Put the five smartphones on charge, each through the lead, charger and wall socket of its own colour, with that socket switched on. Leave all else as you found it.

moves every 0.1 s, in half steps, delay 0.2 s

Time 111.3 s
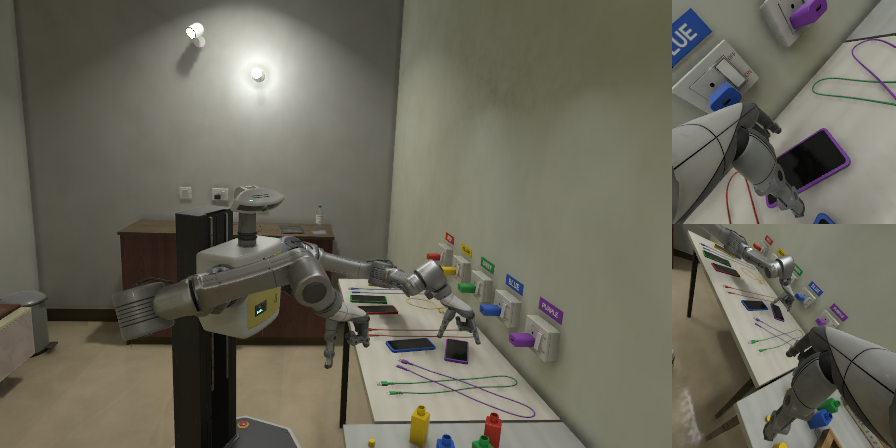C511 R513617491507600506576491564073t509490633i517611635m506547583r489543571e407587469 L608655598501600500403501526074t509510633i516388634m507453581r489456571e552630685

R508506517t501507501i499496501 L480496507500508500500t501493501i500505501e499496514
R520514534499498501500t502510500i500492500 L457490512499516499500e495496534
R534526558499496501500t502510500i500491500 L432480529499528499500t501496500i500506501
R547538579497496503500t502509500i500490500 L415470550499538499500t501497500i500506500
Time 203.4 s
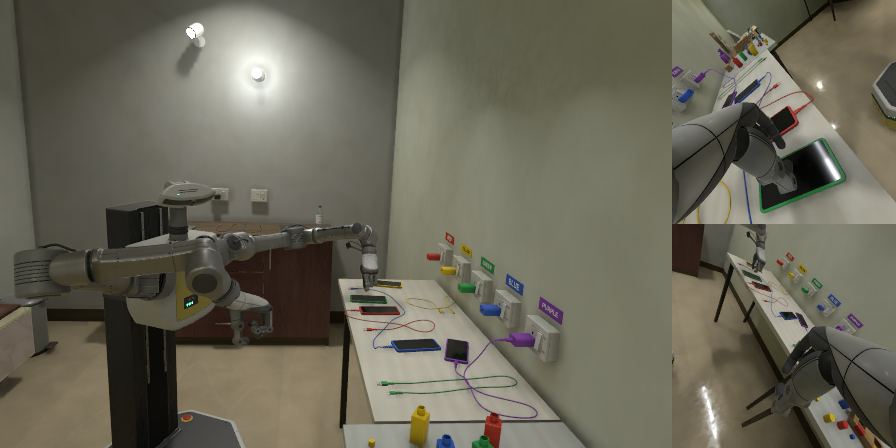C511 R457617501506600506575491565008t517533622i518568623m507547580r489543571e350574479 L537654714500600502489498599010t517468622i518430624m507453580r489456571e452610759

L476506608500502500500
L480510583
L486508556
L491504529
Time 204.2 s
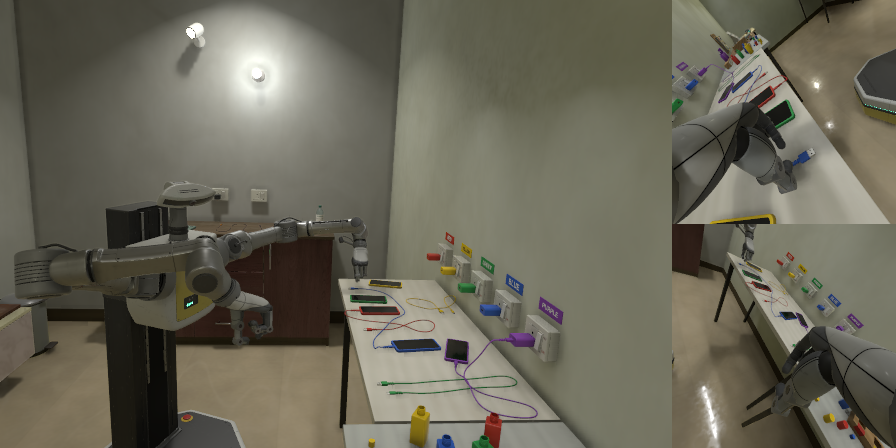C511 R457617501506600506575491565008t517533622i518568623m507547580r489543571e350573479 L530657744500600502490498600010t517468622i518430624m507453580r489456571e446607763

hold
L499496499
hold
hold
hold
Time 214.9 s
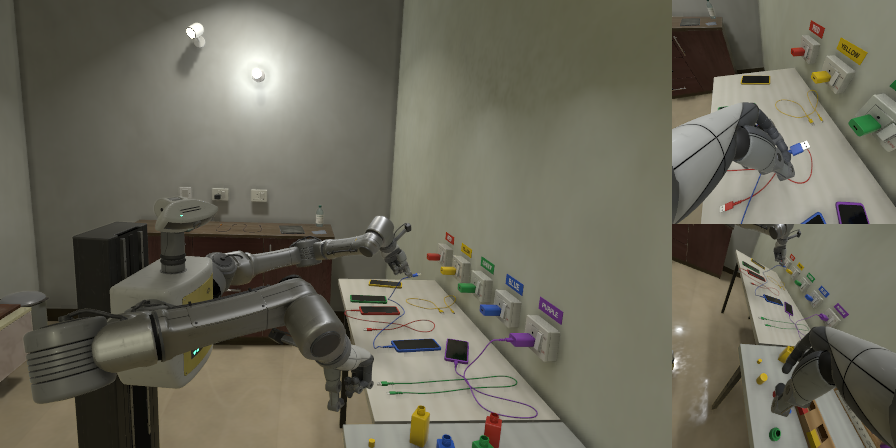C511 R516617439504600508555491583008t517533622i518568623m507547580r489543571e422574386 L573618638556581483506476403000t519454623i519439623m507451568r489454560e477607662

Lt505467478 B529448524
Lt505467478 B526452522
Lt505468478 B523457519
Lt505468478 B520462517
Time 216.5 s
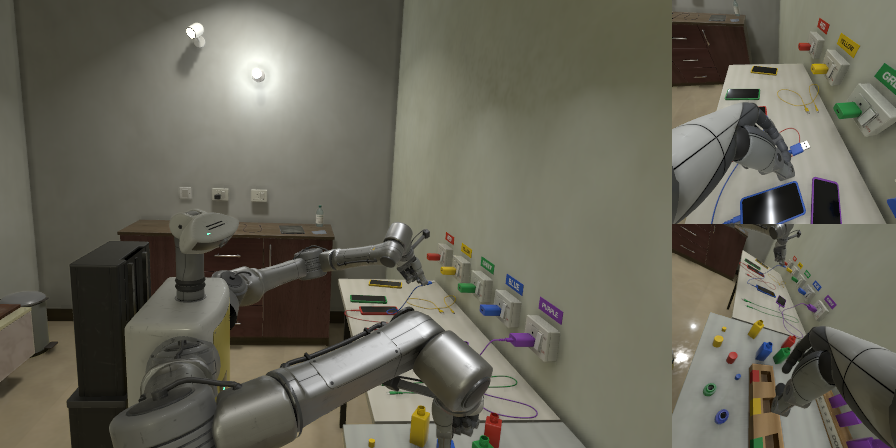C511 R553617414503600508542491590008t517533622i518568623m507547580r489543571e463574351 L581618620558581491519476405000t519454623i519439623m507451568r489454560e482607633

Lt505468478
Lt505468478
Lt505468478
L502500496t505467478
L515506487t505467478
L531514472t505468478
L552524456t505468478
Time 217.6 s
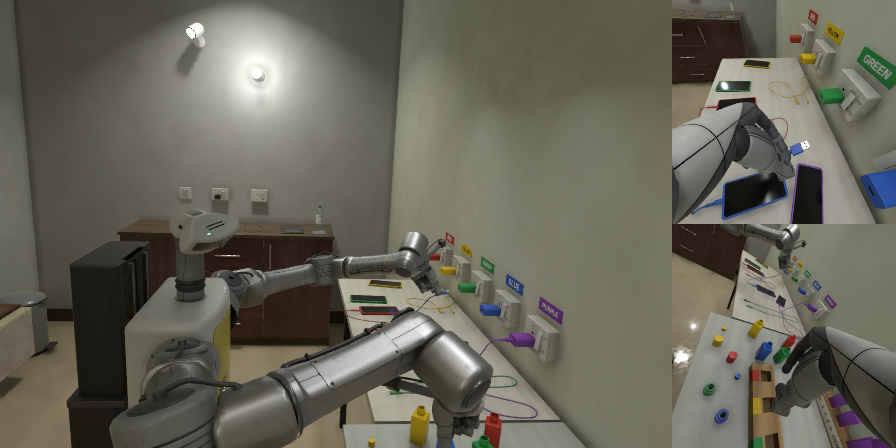C511 R553617414503600508542491590008t517533622i518568623m507547580r489543571e463574351 L596625608557581491519476405000t519454623i519439623m507451568r489454560e496611621

L562528447t505468478e550502436
L546520461t505468478
L528514475t505468478
L512506489t505468478
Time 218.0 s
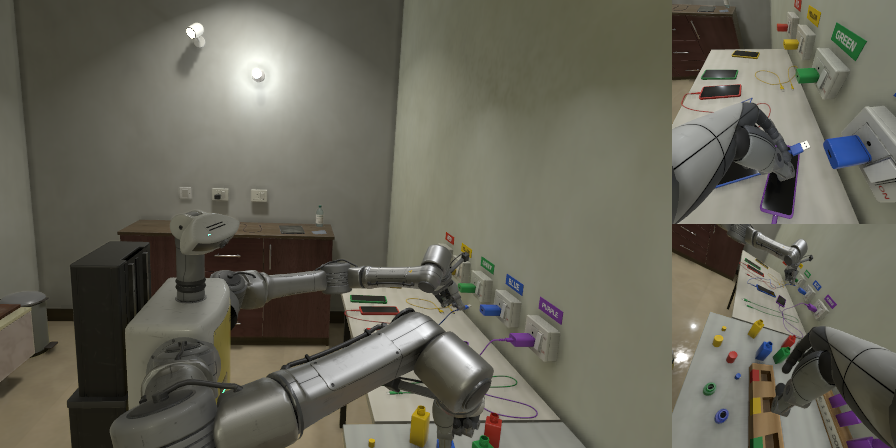C511 R553617414503600508542491590008t517533622i518568623m507547580r489543571e463574351 L609631597557581490519475405000t519454623i519439623m507451568r489454560e506612608

Lt505468478
Lt505468478
Lt505468478
L499498501t505468478
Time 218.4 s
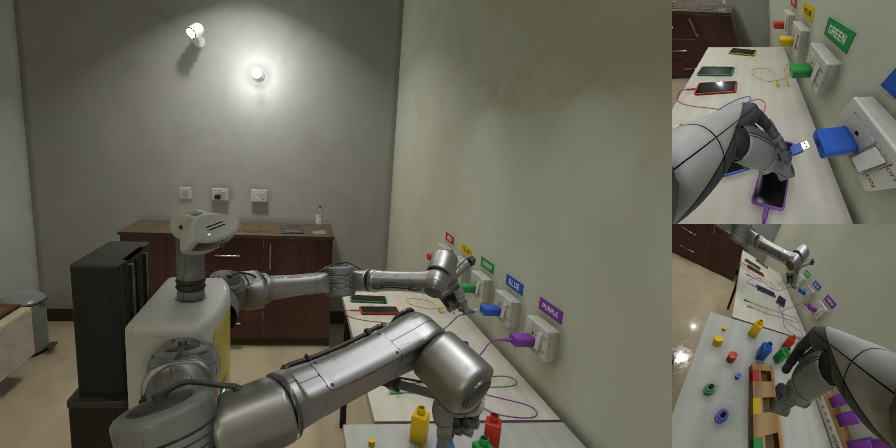C511 R553617414503600508542491590008t517533622i518568623m507547580r489543571e463574351 L611632595558581490518475405000t519454623i519439623m507451568r489454560e508612606

Lt505468478
Lt505468478
L504498502503502500500t505468478
L511498503506506503500t505468478
L514498504506506503500t505468478
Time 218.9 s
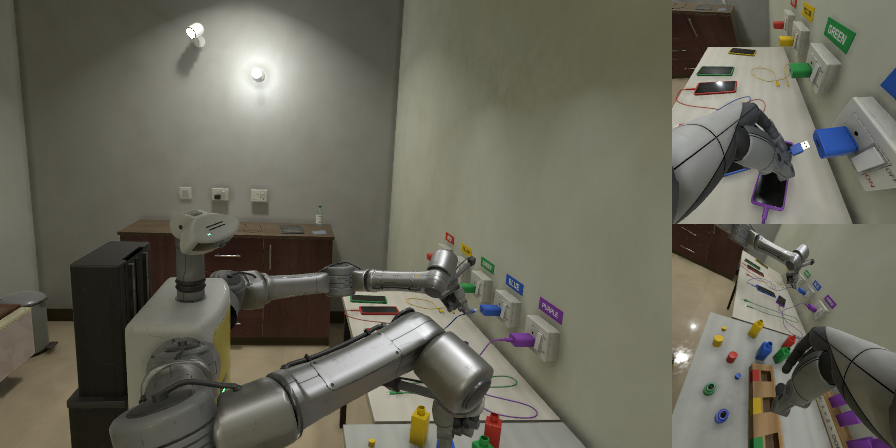C511 R553617414503600508542491590008t517533622i518568623m507547580r489543571e463574351 L612632595558581491518476405000t519454623i519439623m507451568r489454560e508612605

L508498503504504502500t505468478
L504498502t505468478
L503498500t505468478
L501498501t505468478
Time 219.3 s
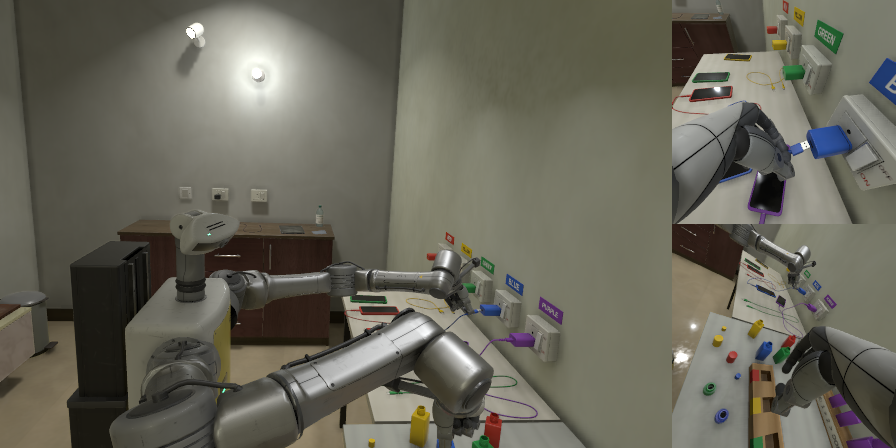C511 R553617414503600508542491590008t517533622i518568623m507547580r489543571e463574351 L614632596556583491515479403000t519454623i519439623m507451568r489454560e509611603

L501498501t505468478
Lt505468478
L497500500t505468478
L497502500t505468478
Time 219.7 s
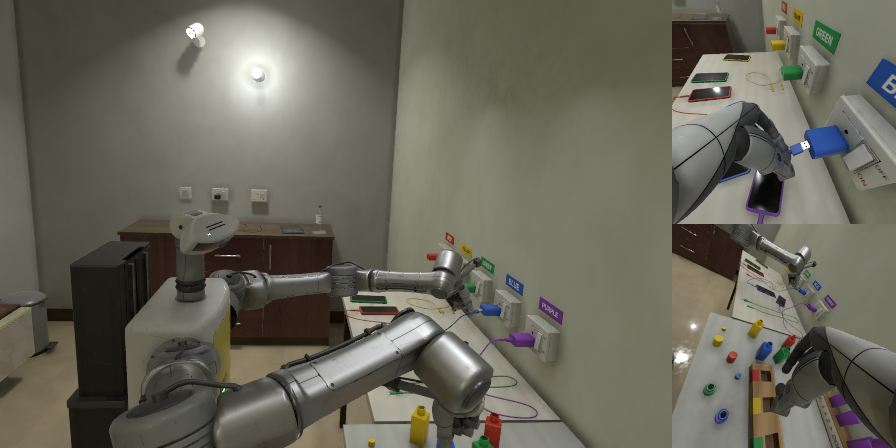C511 R553617414503600508542491590008t517533622i518568623m507547580r489543571e463574351 L615632596556582491515479403000t519454623i519439623m507451568r489454560e510611603

L500502500t505468478
L501494501501506513500t505468478
L501488504500512527500t505468479
L501484507500516533500t505468479
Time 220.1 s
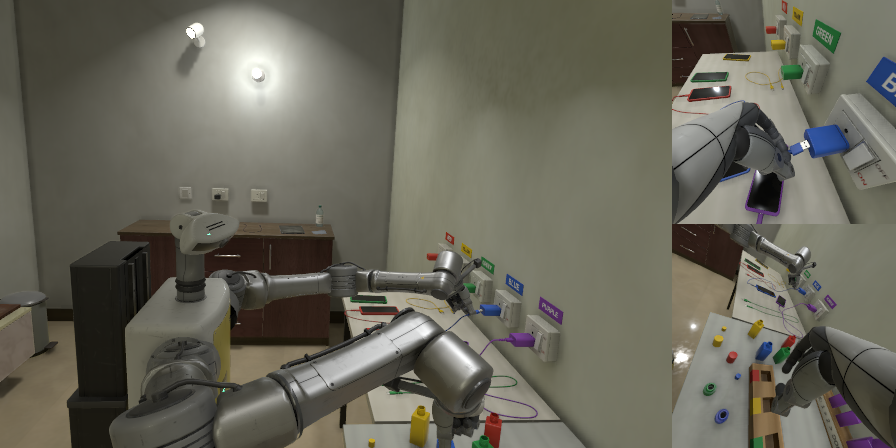C511 R553617414503600508542491590008t517533622i518568623m507547580r489543571e463574351 L615632596553584491514480403000t519454622i519439623m507451568r489454560e511610601

L502484509498516531500t505468479
L500488506499512520500t505468479
Lt505468479
Lt505468479
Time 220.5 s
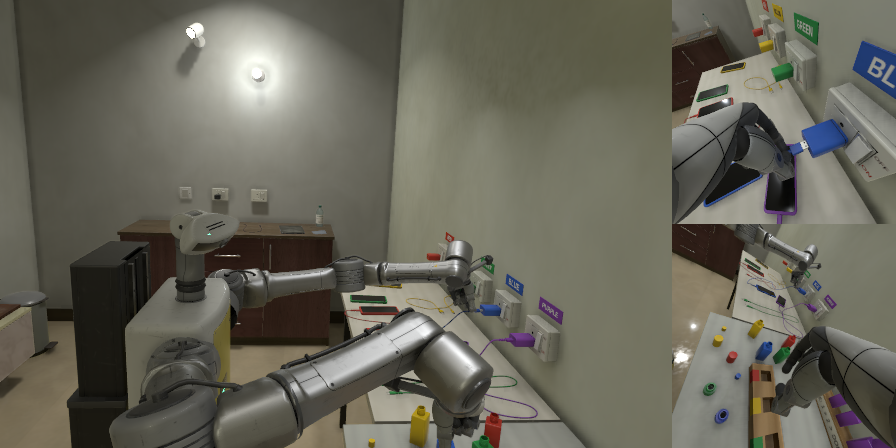C511 R553617414503600508542491590008t517533622i518568623m507547580r489543571e463574351 L615630597533593485508481402000t519454623i519439623m507451568r489454560e515602593

Lt505468479
Lt505468479
Lt505468479
L497498503500500500500t505468479
Lt505468479
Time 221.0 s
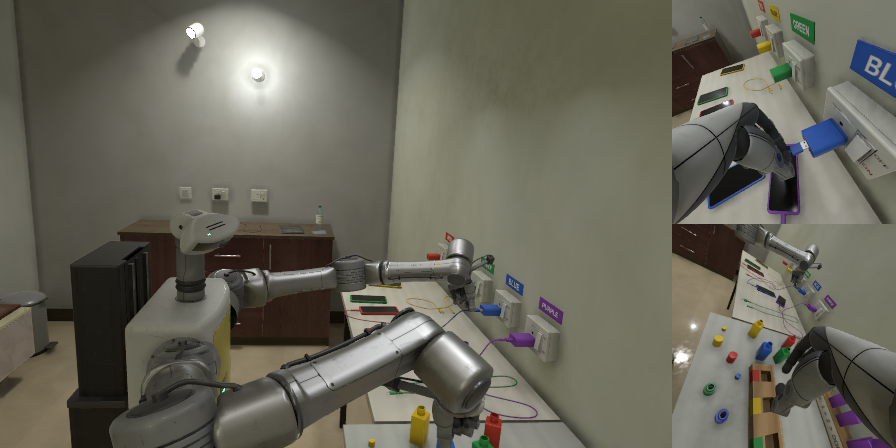C511 R553617414503600508542491590008t517533622i518568623m507547580r489543571e463574351 L615630597533593485508482402000t519454623i519439623m507451568r489454560e515602593

Lt505468479
Lt505468479
Lt505468479
Lt505468479
Lt505468479
Lt505468479i507530475
L500498503t505468479
L504500502t505468479
L508500503t505468479
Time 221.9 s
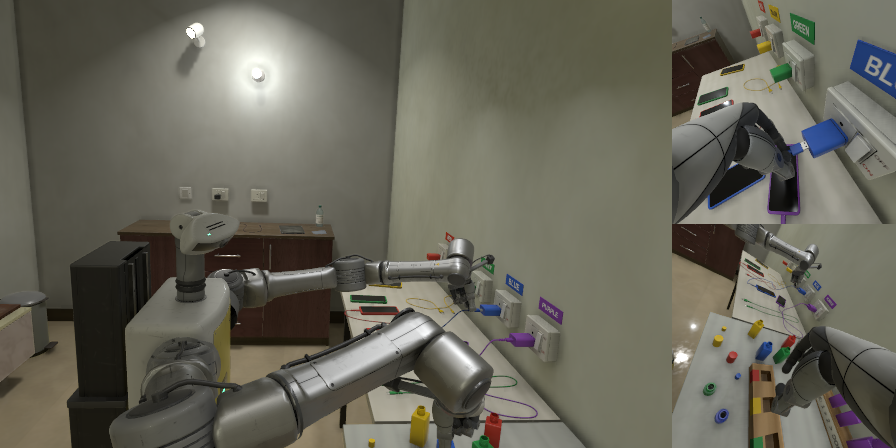C511 R553617414503600508542491590008t517533622i518568623m507547580r489543571e463574351 L615630597533593485508482402000t519454623i519439623m507451568r489454560e515602592

L510500502t505468479
L511498503t505468479
L513500502t505468479
L510500502t505468479
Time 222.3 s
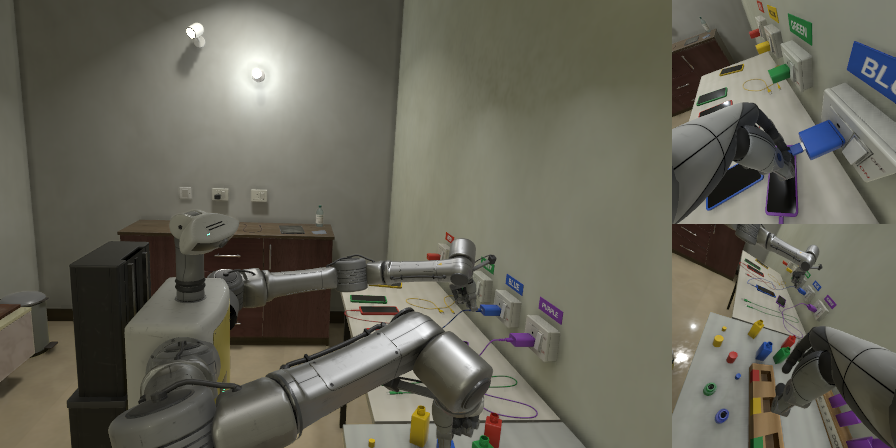C511 R552617414503600508542491590008t517533622i518568623m507547580r489543571e463574351 L617630597533593485508482402000t519454622i519439623m507451568r489454560e516601588

L508502503t505468479
L508502503t505468479
Lt505467478i507530477
Lt505467478
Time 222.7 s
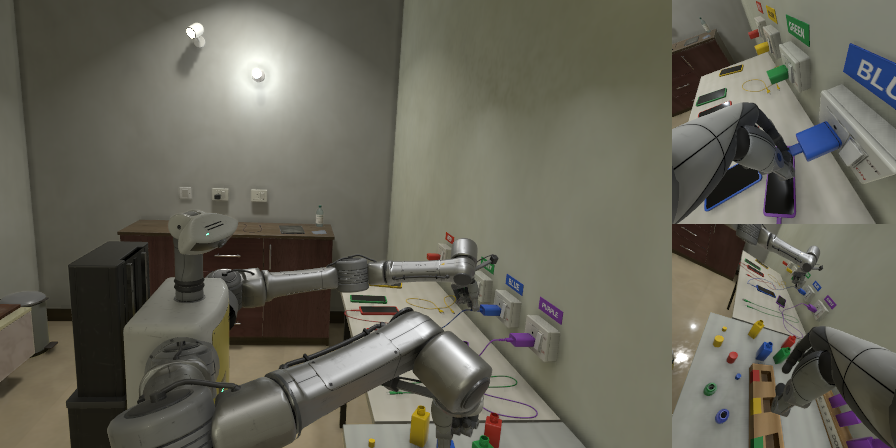C511 R552617414503600508542491590008t517533622i518568623m507547580r489543571e464574351 L618630597532593485508482402000t519454622i519439623m507451568r489454560e517601586

Lt505467478
Lt505467478
Lt505467478
Lt505467478
Lt505467478
Lt505467478
Lt505467478
Lt505467478
Lt505467478
Lt505467478
Rt500499500i500501500 L501500501t502480490i504518489
L499500501500500500500t500498499i500502499
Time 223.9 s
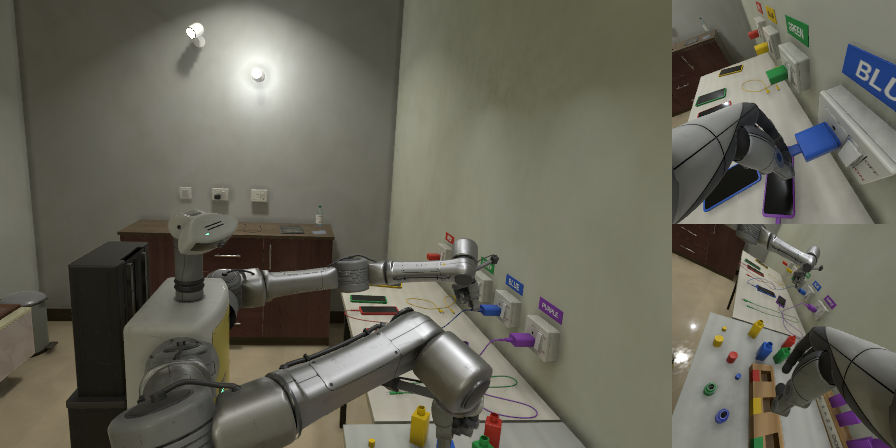C511 R553617414503600508542491590008t517533622i518568623m507547580r489543571e464574351 L618630597533593486508482402000t519454622i519439623m507451568r489454560e517601586

Rt500499500 L494498503t500501500i500499500
hold
L491494502t500501500i500499500
L484484503t500501500i500498500
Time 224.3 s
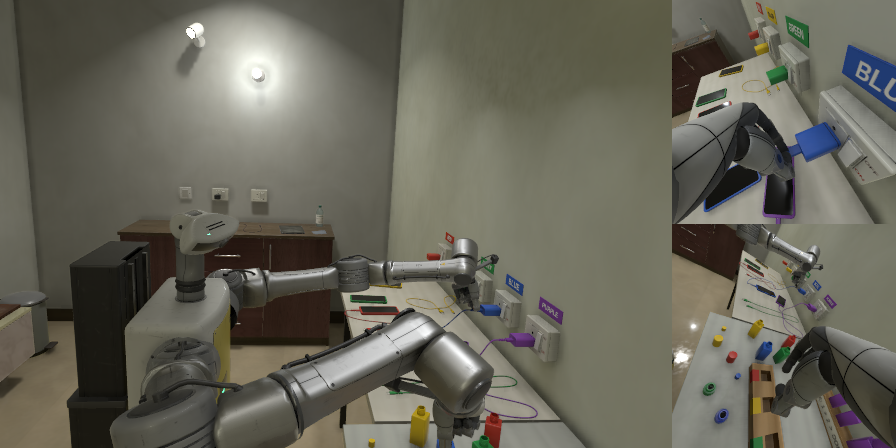C511 R553617414503600508542491590009t517533622i518569623m507547580r489543571e463574351 L618630597533593486508482402000t519455623i519439623m507451568r489454560e517601587

L476472506t499505500i499495500
L466458507500504500500t498511500i499492500m500501505r500502505e484482536
L456458508501516501500t498512500i499491501m500501506r500503507
L444472507503538506500i500495501m500500506r500502507
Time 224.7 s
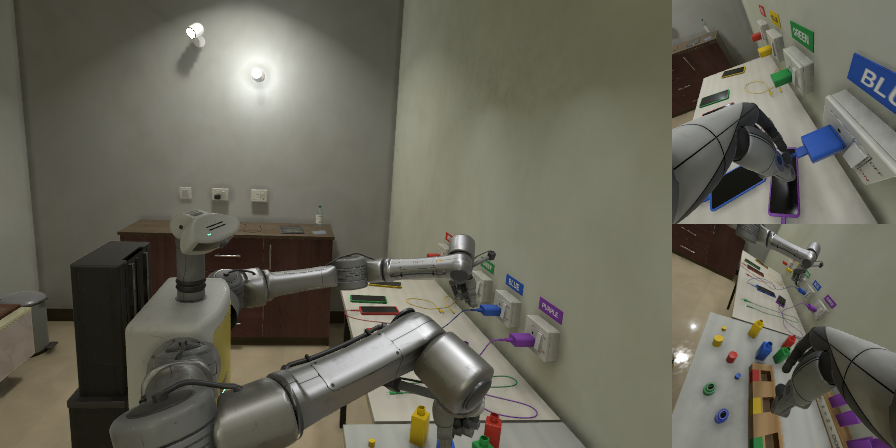C511 R553617414503600508542491590009t517533622i518569623m507547580r489543571e463574351 L614625598533593486507483402002t518461623i518433623m507452569r489454562e514599593

L435488505505558509500i500499500m499500506r500501505
L429494505508570509500i500502500m499501506r500500504
L426494502508576506500e427504593
L425494500508576506500i500501500m500500502
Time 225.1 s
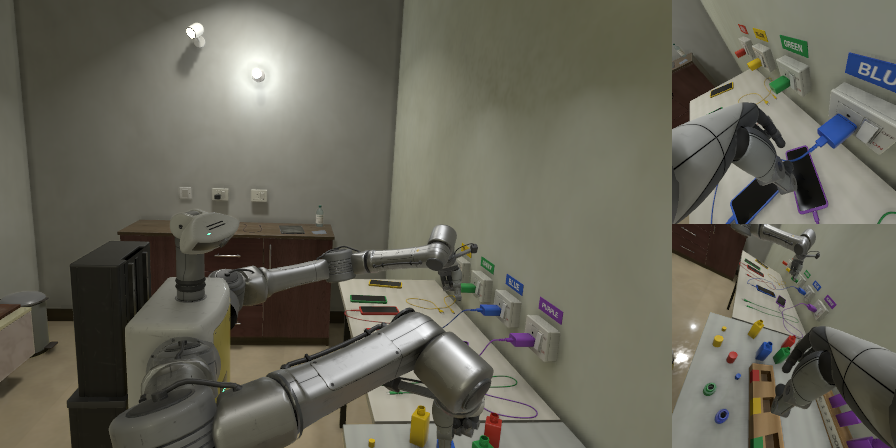C511 R553617414503600508542491590009t517533622i518569623m507547580r489543571e463574351 L601621599522596480472487405012t516469623i518429624m506453578r489457570e503600613

L423494502510576505500
L423492502511576503500
L422494500510576502500
L424492499508578500500
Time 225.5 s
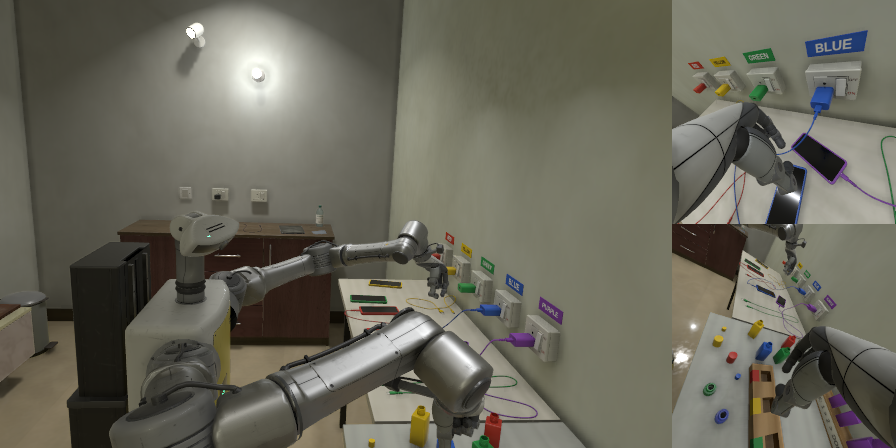C511 R553617414503600508542491590009t517533622i518569623m507547580r489543571e463575351 L585620599508598481426493433012t516469623i518430624m507453580r489457571e486600629

L424492499510578499500e422488548
L424492499510576496500e423486543
L422494500509576495500e423488537
L422496500507576493500e423488532
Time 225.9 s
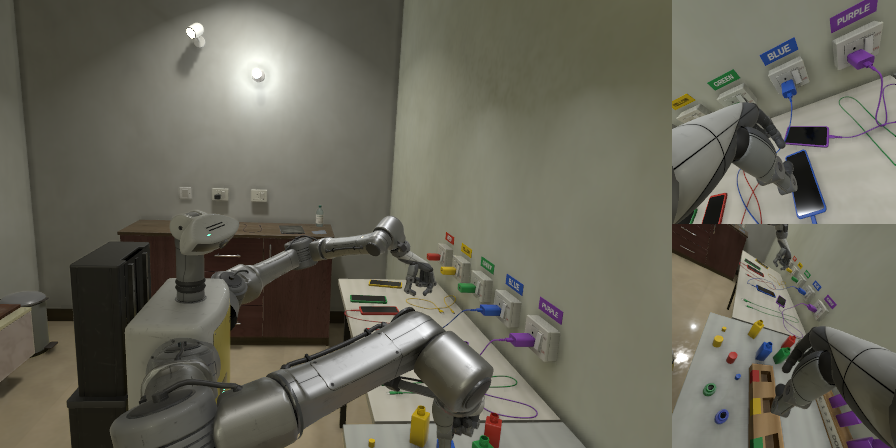C511 R553617415503600508542491590009t517533622i518569623m507547580r489543571e464574351 L569619598500599487402498481012t516469623i518430624m507453580r489457571e469598640

L422492500506576492500e426486526
L421490499503576492500e434482519
L421492499503576492500e438482515
L422494500502576490500
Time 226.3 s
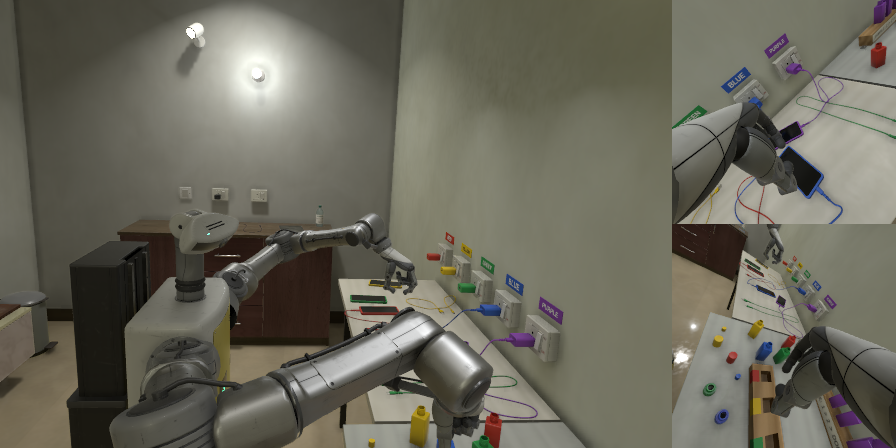C511 R553617415503600508542491590009t517533622i518569623m507547580r489543571e464574351 L553618598500600493407503536012t516469623i518430624m507453580r489457571e452595646

L428494501499570490500
L439494501499560493500
L457494501499542496500
L479496500499522499500
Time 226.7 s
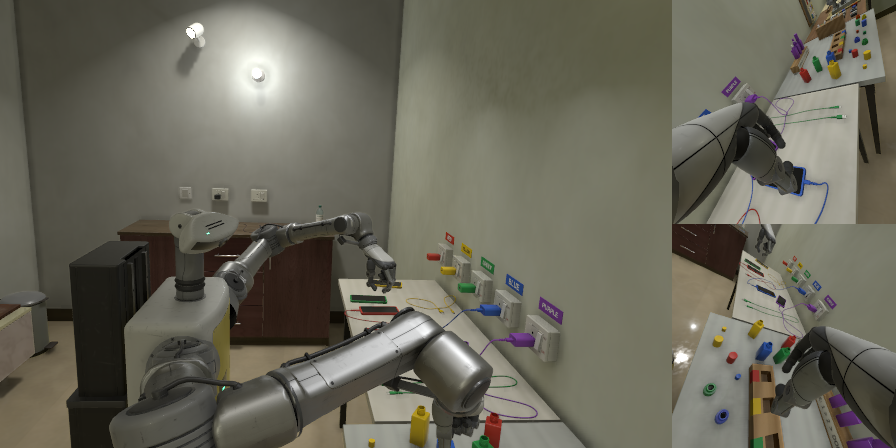C511 R553617415503600508542491590009t517533622i518569623m507547580r489543571e464574351 L538617598505600494435508576012t516469623i518430624m507453580r489457571e441591648

hold
hold
hold
B500502501
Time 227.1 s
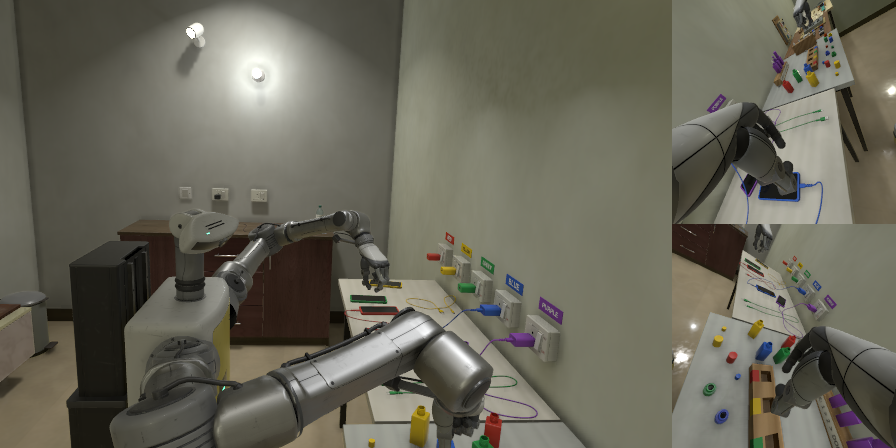C511 R553617415503600508542491590009t517533622i518569623m507547580r489543571e464574351 L536617598505600493443508582012t516469623i518430624m507453580r489457571e441591648

B498508506
B496517514
B494526522
B493535529
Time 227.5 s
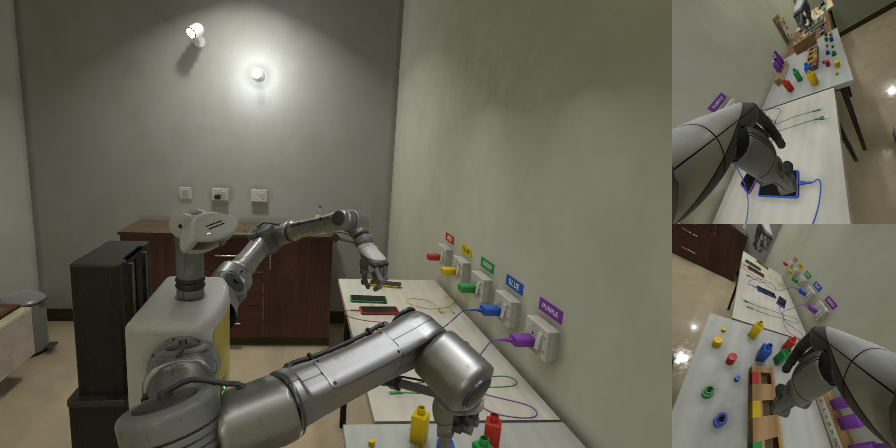C511 R553618420503600509541491591009t517533622i518569623m507547580r489543571e465574356 L533616603505600494441508581012t516469623i518430624m507453580r489457571e437591652

B491543536
B489551542
B486557547
B485561551
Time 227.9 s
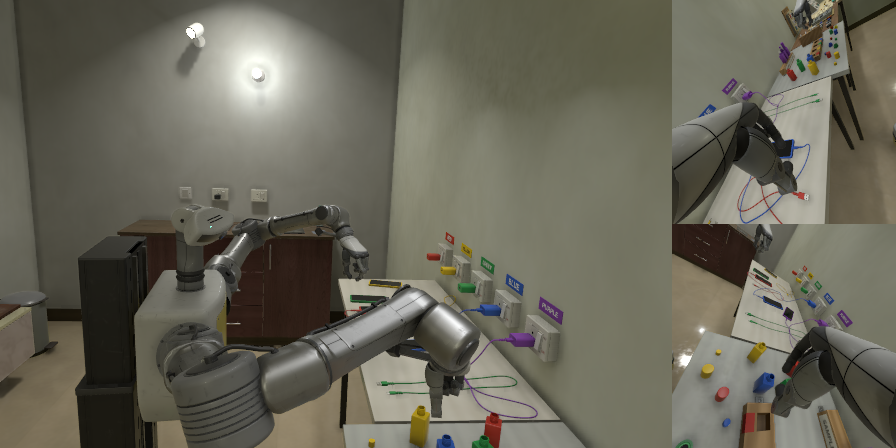C511 R555617453502600509531491595009t517533622i518569623m507547580r489543571e474574379 L515617633505600494433508574012t516469623i518430624m507453580r489457571e415591671

B484564554
B483567557
B483569558
B483568557
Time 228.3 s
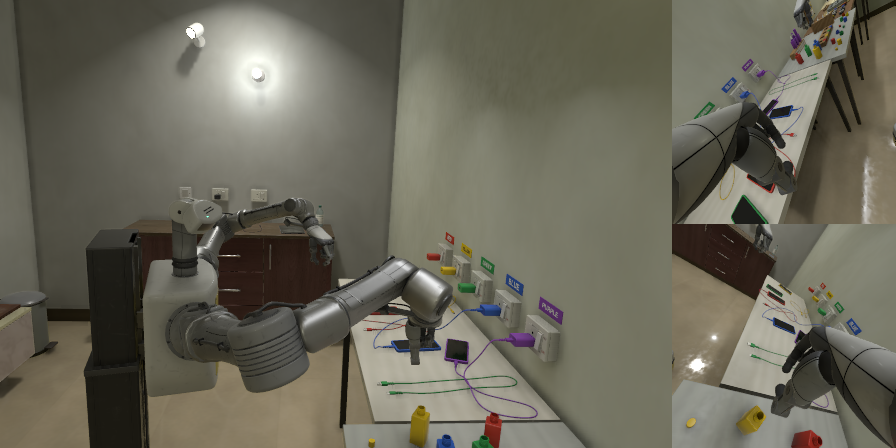C511 R549617502501600509516491598009t517533622i518569623m507547580r489543571e481574417 L482617674506600495423508563012t516469623i518430624m507453580r489457571e376591696

B484567556
B485564553
B486559550
B487553545
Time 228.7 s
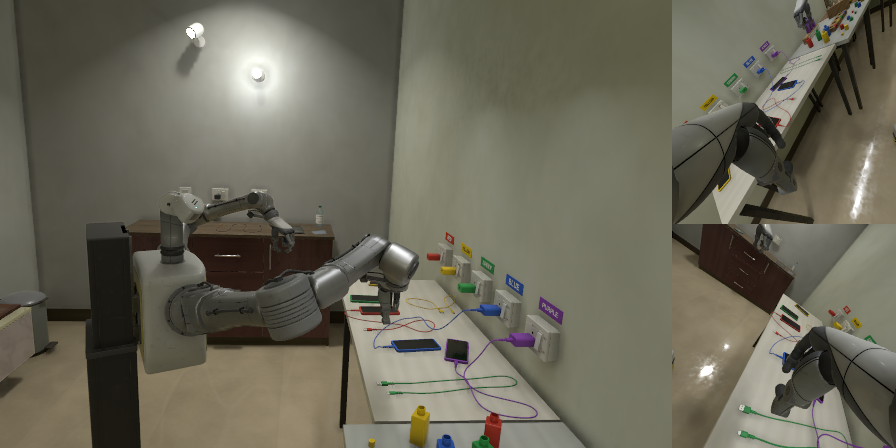C511 R535617553499600508499492600009t517533622i518569623m507547580r489543571e482574457 L440617712508600496413509549012t516469623i518430624m507453580r489457571e333591715

B489547540
B491540533
B493532526
B495522519
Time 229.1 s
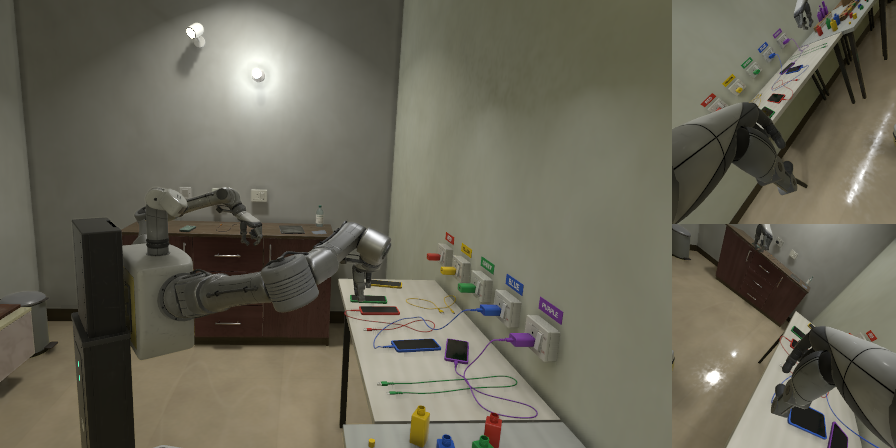C511 R520617588498600508487492599009t517533622i518569623m507547580r489543571e479574486 L407617734508600497408509538012t516469623i518430624m507453580r489457571e300591724

B497513511
hold
hold
hold
